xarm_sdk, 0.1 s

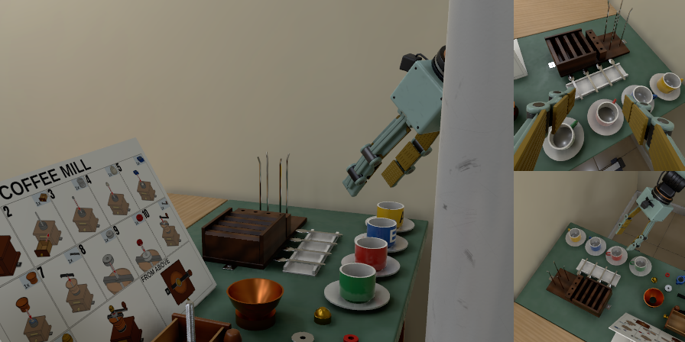R 772 162 195, 48 41 -77, 65 -76 0, 86. Base. Camera -204 278 454, 96 9 -25, 9 -100 -1
arm.set_servo_cartesian([772.5, 162.5, 194.6, -179.9, -39.6, 40.4])
arm.set_gripper_position(414)
base.move(0.0, 0.0, 0.0)

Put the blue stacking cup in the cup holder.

arm.set_servo_cartesian([791.5, 128.5, 169.6, -179.8, -43.1, 47.4])
